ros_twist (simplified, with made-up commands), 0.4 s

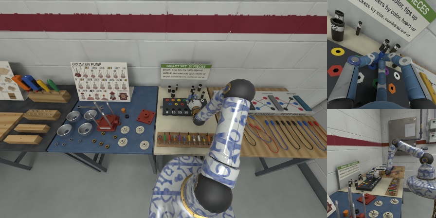R 672 -50 75, 98 -1 -21, -1 -100 2, 7, tips 0 -16 147, 9 6 145, -6 5 145. Base. Camera 16 153 728, 63 2 -78, 3 -100 0

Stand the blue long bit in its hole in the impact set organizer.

twist: {linear: {x: 0.000, y: 0.000, z: -0.008}, angular: {x: 0.00, y: 0.00, z: 0.00}}
gripper: {position: 0.000}
thumb: {thumb_x: 0.000, thumb_y: 0.000, thumb_z: 0.000}
index: {index_x: 0.000, index_y: 0.000, index_z: 0.000}
middle: {middle_x: 0.000, middle_y: 0.000, middle_z: 0.000}
cmd_vel: {linear: {x: 0.000, y: 0.000}, angular: {z: 0.000}}
